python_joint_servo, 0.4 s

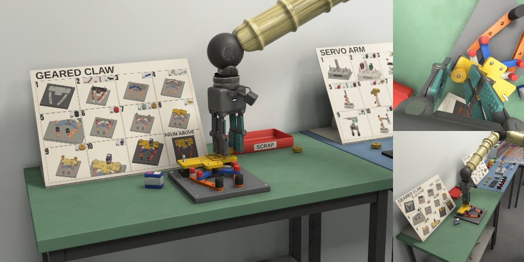R joints 112 31 50 91 -69 -64 -114, 818 -164 831, 0 0 -100, 30 95 0, 34. Torso joints 568. Base. Camera 55 869 1188, 62 -74 -24, -77 -63 -4
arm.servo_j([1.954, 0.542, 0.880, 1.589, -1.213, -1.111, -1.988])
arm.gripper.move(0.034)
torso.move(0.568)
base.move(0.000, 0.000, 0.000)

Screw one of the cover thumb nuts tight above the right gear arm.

arm.servo_j([1.956, 0.540, 0.875, 1.588, -1.208, -1.108, -1.957])
arm.gripper.move(0.001)
